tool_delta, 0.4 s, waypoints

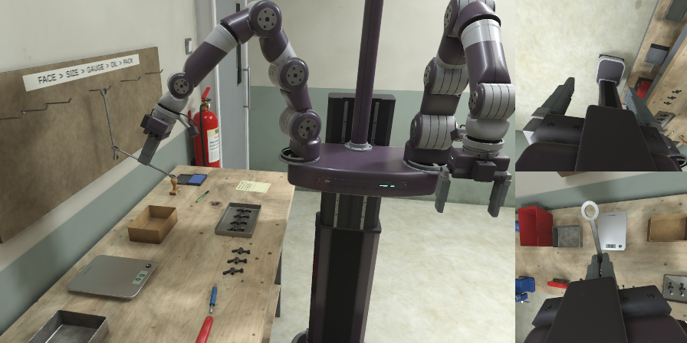R -307 355 927, -47 87 -17, -1 19 98, 7. L 438 369 678, 0 100 0, -98 0 18, 94. Camera 743, 0 39 92, 100 0 0

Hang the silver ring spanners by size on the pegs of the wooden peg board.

R647555434491535479494 L500500500500500500500
